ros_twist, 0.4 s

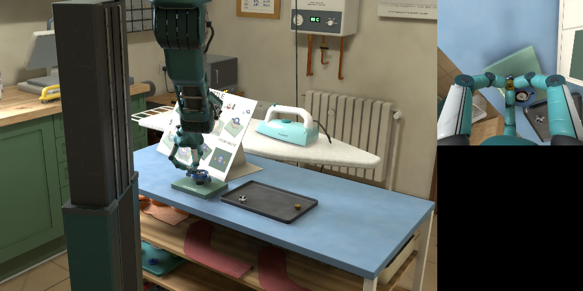R -2 476 59, 0 0 -100, 100 5 0, 15, tips 0 -16 137, 14 8 137, -14 8 138. Base. Camera 307 -1081 691, -13 94 -32, 99 14 1

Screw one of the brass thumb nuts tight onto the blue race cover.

twist: {linear: {x: 0.000, y: 0.000, z: 0.000}, angular: {x: 0.00, y: 0.00, z: -0.17}}
gripper: {position: 0.000}
thumb: {thumb_x: 0.000, thumb_y: 0.028, thumb_z: -0.020}
index: {index_x: -0.031, index_y: -0.018, index_z: -0.030}
middle: {middle_x: 0.032, middle_y: -0.019, middle_z: -0.032}
cmd_vel: {linear: {x: 0.000, y: 0.000}, angular: {z: 0.000}}
